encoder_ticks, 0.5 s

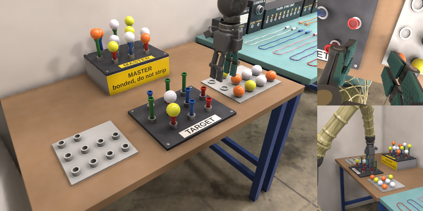R joints 156 30 14 127 -49 -45 58, 579 -258 119, 1 1 -100, -29 -96 -1, 54. Torso joints 508. Camera 257 476 514, 54 -63 -56, -78 -63 -4
3821,2390,2208,3490,1485,1537,2706,54,508

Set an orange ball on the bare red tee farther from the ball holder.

3848,2435,2101,3536,1407,1580,2687,54,509
